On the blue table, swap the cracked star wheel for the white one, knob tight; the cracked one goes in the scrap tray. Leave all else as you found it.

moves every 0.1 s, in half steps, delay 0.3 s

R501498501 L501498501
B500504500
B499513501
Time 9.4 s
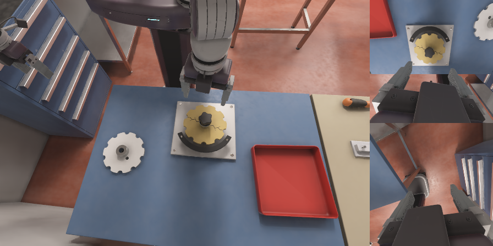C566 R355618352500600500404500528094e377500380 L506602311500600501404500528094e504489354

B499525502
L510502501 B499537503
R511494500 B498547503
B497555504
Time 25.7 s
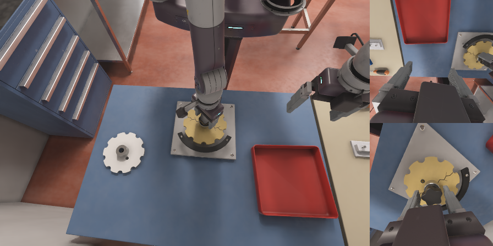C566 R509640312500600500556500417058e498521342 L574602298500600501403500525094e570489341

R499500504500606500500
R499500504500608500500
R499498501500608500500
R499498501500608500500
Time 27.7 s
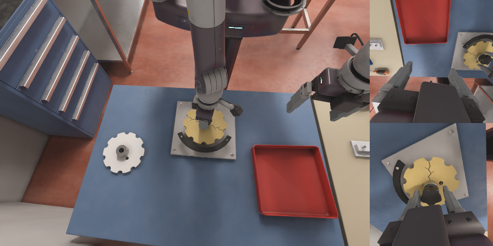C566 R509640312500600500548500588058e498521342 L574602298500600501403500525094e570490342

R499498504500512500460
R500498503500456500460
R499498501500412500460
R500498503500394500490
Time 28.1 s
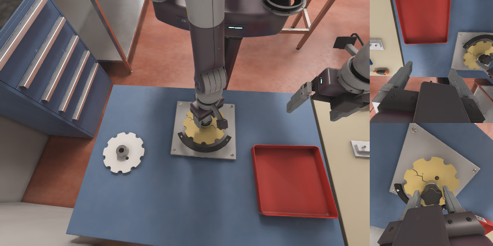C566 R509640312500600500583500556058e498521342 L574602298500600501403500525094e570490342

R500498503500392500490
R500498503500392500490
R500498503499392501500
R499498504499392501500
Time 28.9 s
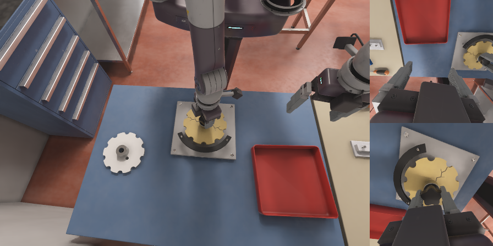C566 R509640311500600500452500588046e498521342 L574602298500600501403500525094e570490342

R500498506500392500500
R499498507500392500500
R499498507500394500500
R499498507500392500500
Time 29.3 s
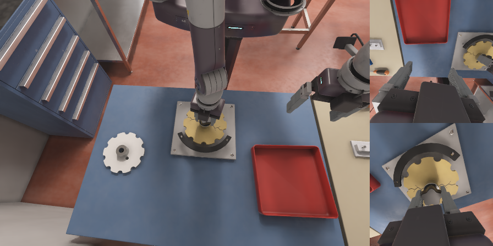C566 R509640311500600500403500524046e498521342 L574602298500600501403500525094e570490342

R497498506500392500500
R497498506500392500500
R497498506500392500500
R497498506500394500500
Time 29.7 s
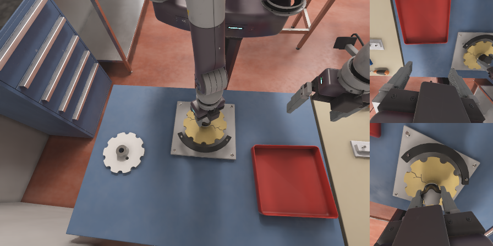C566 R509640311500600500417500445046e498521342 L574602298500600501403500525094e570490342

R497498506499394501500
R496498504499392501500
R496498504499392501500
R496498504499392501500
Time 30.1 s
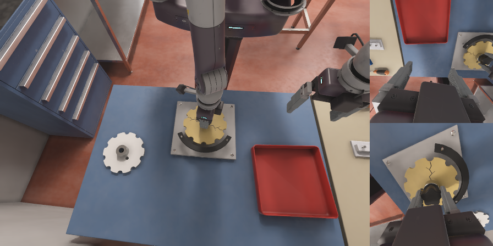C566 R509640311500600500483500401046e498521342 L574602298500600501403500525094e570490342

R496498504500392500500
R497498503500392500500
R497498503499392501500
R497498503499392499500
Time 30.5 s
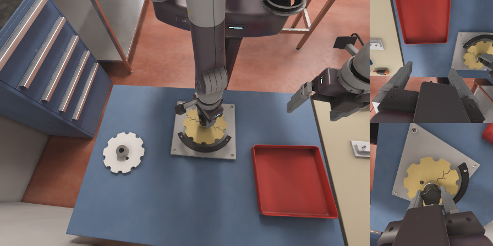C566 R509640312500600501569500428046e498521342 L574602298500600501403500525094e570490342

R497498503500402500500
R497500503500438500500
hold
hold
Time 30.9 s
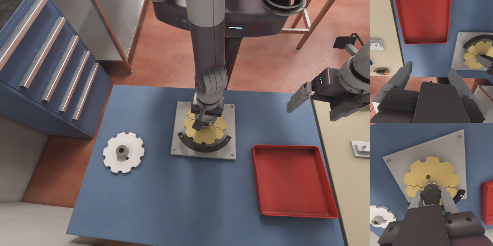C566 R509640312500600501600500500046e498521342 L574602298500600501403500525094e570490342

hold
R499500501499544499514
R499500501499588499512
R497500503500602500500
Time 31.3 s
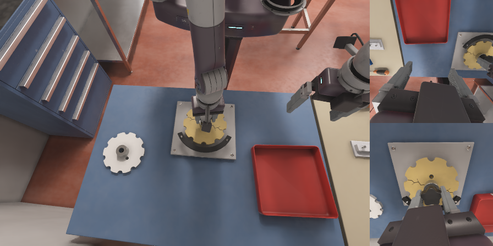C566 R509640312500600501600500509046e498521342 L574602298500600501403500525094e570490342

R497498503500604500500
R500498503500604500500
R500498503500604500500
R499498501500602500500
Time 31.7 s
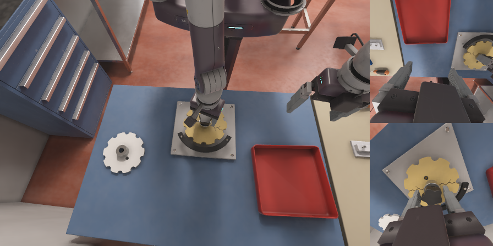C566 R509640312500600500581500441058e497521342 L574602298500600501403500525094e570490342

R499498501500604500500
R499498501500604500500
R500498503500602500500
R500498503500602500500
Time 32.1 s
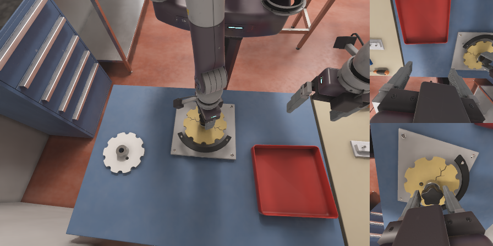C566 R509640312500600500524500403058e498521343 L574602298500600501403500525094e570490342

R497498503500604500500
R497498503500604500500
R499498501499604499500
R499498501499602499500
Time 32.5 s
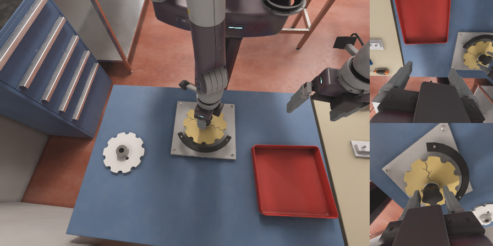C566 R509640312500600500447500415058e498521343 L574602298500600501403500525094e570490342

R499498504501602499500
R500498503501604499500e501498493 Le500502500
R499498501500604500500
R499500501500602500500
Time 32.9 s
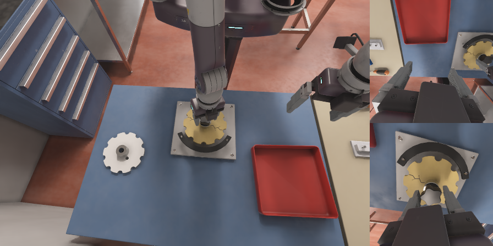C566 R509640312500600500401500488058e498521343 L574602298500600501403500525094e570490342

R499498501499602499500
R497498503499604499500
R499498504500604500500
R500498503500604500500
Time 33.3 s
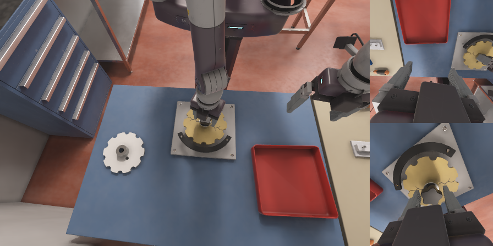C566 R509640312500600500422500562058e498520342 L574602298500600501403500525094e570490342

R500498500500604500500
R499498501500602500500
R497498503500596500500
R499498504499560499500
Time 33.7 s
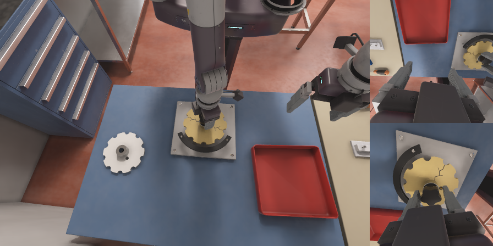C566 R509640312500600500480500598058e498520342 L574602298500600501403500525094e570490342

R500500503499512499460
R499500501500458500460
R499498501500416500460
R499498504499398501490
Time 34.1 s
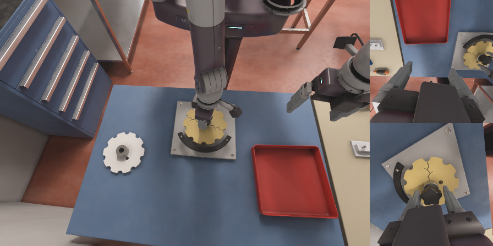C566 R509640312500600500535500594058e498520342 L574602298500600501403500525094e570490342

R499498504499396501490
R499498504500396500490
R499498504500396500500
R499498504500396500500
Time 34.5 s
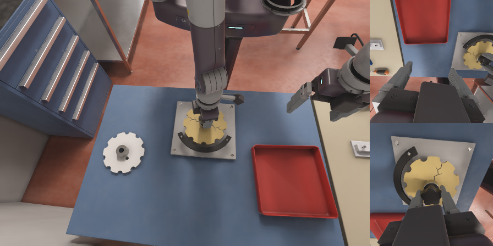C566 R509640312500600500474500597046e498521342 L574602298500600501403500525094e570490342

R499498504500396500500
R499498504500396500500
R499498504500396500500
R499498504500398500500
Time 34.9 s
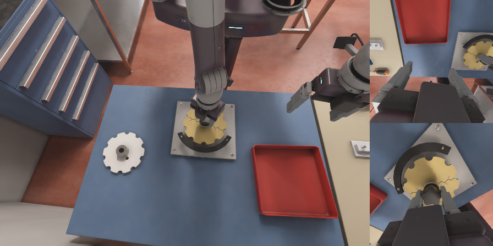C566 R509640312500600500413500549046e498521342 L574602298500600501403500525094e570490342

R499498504499398501500
R499498504499396501500
R499498504500396500500
R499498504499396501500
